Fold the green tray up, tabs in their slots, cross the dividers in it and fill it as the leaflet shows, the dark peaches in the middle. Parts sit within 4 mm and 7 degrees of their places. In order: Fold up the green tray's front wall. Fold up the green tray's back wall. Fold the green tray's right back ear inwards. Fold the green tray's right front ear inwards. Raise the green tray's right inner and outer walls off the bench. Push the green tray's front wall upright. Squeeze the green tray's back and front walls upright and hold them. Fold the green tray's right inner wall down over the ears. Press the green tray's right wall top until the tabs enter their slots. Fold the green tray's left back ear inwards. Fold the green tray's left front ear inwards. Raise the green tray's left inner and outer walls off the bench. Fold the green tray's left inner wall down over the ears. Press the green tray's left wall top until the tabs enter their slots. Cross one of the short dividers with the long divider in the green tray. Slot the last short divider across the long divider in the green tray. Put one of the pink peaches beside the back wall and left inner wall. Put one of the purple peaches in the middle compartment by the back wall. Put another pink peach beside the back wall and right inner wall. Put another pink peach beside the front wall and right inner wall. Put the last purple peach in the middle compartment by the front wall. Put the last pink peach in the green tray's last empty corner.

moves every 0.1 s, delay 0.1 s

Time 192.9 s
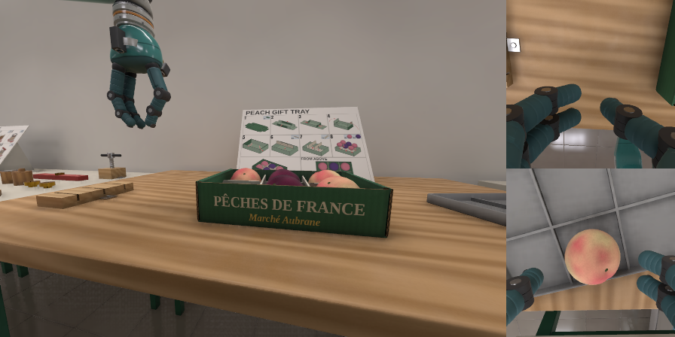C507 R627502303500600500521500598080t500451646i512548647m488548647e631444228 L448487332500600500598500478015t500517646i512484647m488485647e385448295

hold
hold
hold
R500500500
R500507500
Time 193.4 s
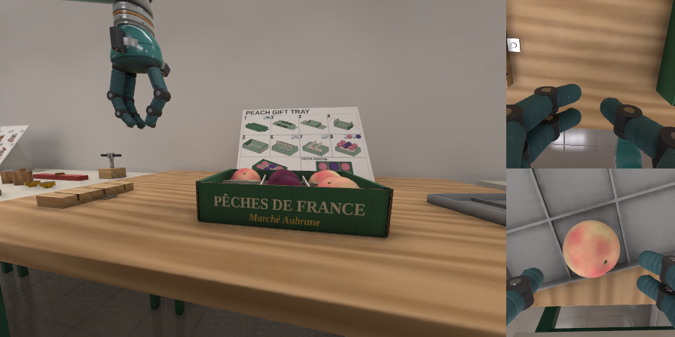C507 R628502303500600500520500598080t500451646i512548647m488548647e631445227 L447487332500600500598500478015t500517646i512484647m488485647e385448295

R499519499
R499526499500501500500t500505500i500495500m500496500
R500527499
R500520500i500496500
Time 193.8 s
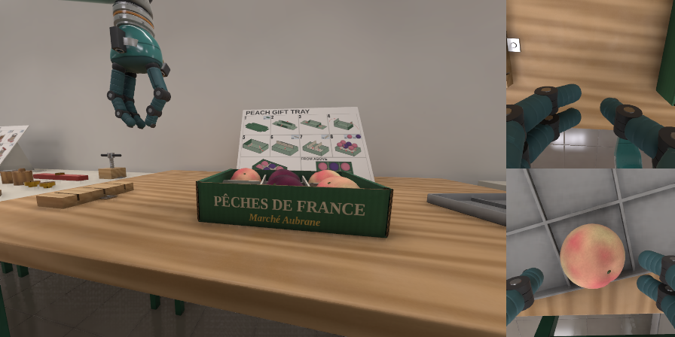C507 R628509303500600500521500598079t500452646i512547647m488547647e632446227 L448487332500600500598500478015t500517646i512484647m488485647e385448295

R500509500i500499500m500499500
Rt500505500i500497500m500497500
Rt500500499i500499500m500499500
Rt500504500i500496500m500496500
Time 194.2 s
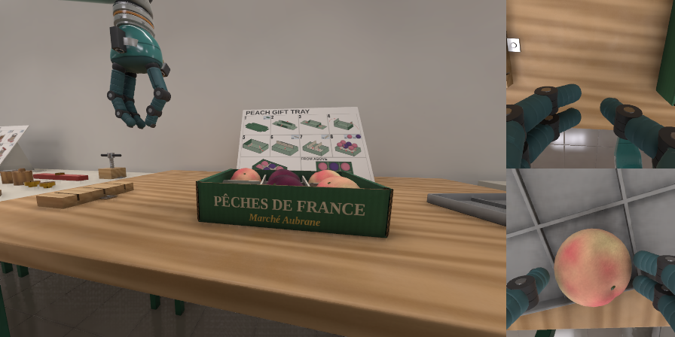C507 R628514303500600500521500598069t500457646i512543647m488544647e632447228 L448487332500600500598500478015t500517646i512484647m488485647e385448295

R500501500t500503500
Rt500512500i500489500m500489500
Rt500512500i500488500m500488500
Rt500499500i500501500m500493500
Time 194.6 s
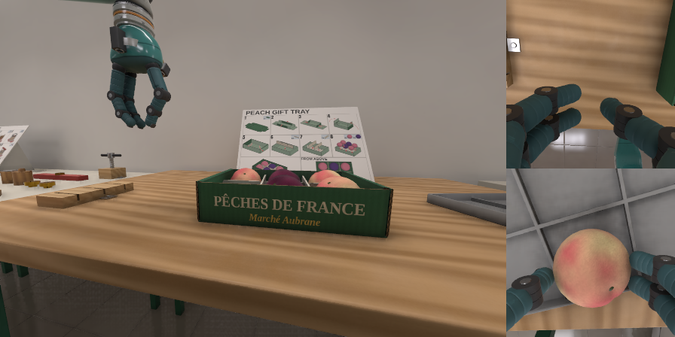C507 R628515303500600500521500598060t500461646i512539647m488539647e632447228 L448487332500600500598500478015t500517646i512484647m488485647e385448295

Rt500503499i500498499m500499499
R500500500t500508498i500496499m500497499
Rt500513498i500492499m500495499
Rt500511498i500493499m500494499
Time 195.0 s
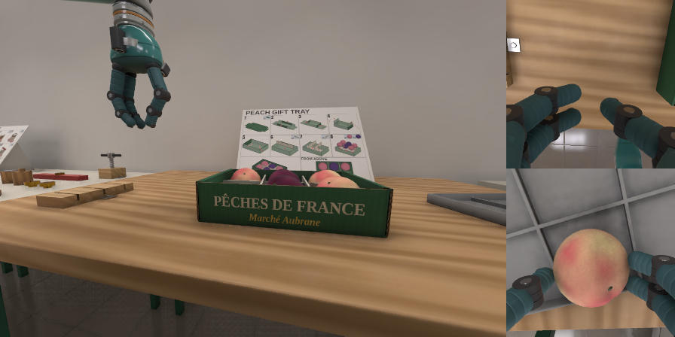C507 R628515303500600500521500598059t500462645i512538647m488538647e632447228 L448487332500600500598500478015t500517646i512484647m488485647e385448295

Rt500511499i500491499m500492499
Rm500491499
Ri500490499
Rt500510498
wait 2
